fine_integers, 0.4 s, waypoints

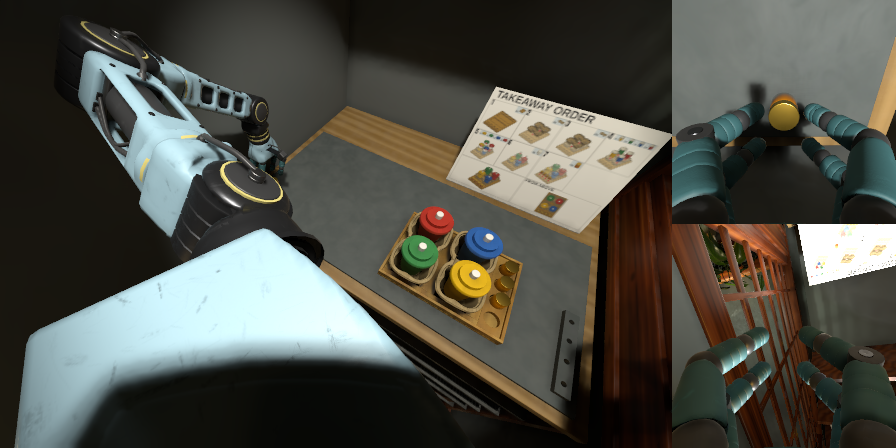R 553 -168 1179, 96 23 -15, -19 96 21, 25, tips 18 -21 131, 19 21 131, -19 20 131, -19 -21 131. L 198 656 927, 0 0 -100, -91 -41 0, 33, tips 18 25 130, 19 -25 131, -19 -25 130, -19 25 131. Base. Head 59 56. Camera 88 63 1476, 29 48 -83, 86 -52 0
55282,-16800,117921,-167,17319,3269,2483,1826,-2051,13126,1857,2052,13143,-1857,2015,13090,-1857,-2051,13108,19818,65617,92725,26321,-17114,26,3319,1811,2475,13041,1857,-2464,13078,-1857,-2520,13049,-1857,2495,13093,0,0,0,10284,9764

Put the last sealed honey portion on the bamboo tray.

55299,-16886,117908,-156,17358,3228,2615,1822,-2052,13129,1857,2126,13143,-1857,2064,13175,-1857,-2111,13152,19799,65569,89722,26413,-17016,19,3294,1811,2477,13038,1857,-2458,13070,-1857,-2529,13044,-1857,2500,13088,-7,-16,-5,10279,9765
